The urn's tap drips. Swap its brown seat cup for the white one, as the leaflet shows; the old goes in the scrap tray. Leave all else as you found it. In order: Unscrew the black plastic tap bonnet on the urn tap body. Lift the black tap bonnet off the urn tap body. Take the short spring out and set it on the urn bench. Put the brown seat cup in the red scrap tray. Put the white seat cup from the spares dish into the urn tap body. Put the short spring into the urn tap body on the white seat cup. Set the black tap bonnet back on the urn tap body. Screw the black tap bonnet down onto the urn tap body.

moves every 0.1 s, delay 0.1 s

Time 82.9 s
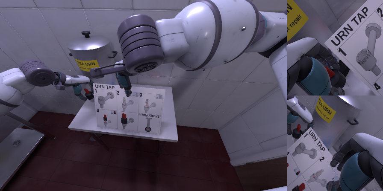C547 R482572328498600505460494591036t521530653i533586654m509587654e606519330 L415607352500600500456500410043t522474653i534411655m509411655e336558236

L500500500500498500500t500497500i500505500m501505500
L500500501500498500500t500497500i500505500m501505500
L500500500500496500500t500497500i500501500m500500499
L500500500500492500500i500502500m500502499
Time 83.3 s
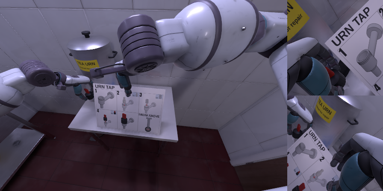C547 R482572328498600505460494591036t521530653i533586654m509587654e606519330 L415607352500600500458500409036t522472653i534416655m509415655e336558236

L500500499500480500500t501489498i499505499m499506498
L500500500500467500500t502482496i499510498m499511497
L501499500500457501500t502480495i499510497
L501499500500451501500t502480495i498512497m500512496
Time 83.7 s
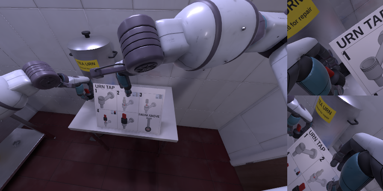C547 R482572328498600505460494591036t521530653i533586654m509587654e606519330 L415607352501600499498499400033t521469653i534417655m509416654e337561239

L501499500500447501500i498512497
L501498500500444502500
L501497500500456502500e524519545
L501498500500477502500
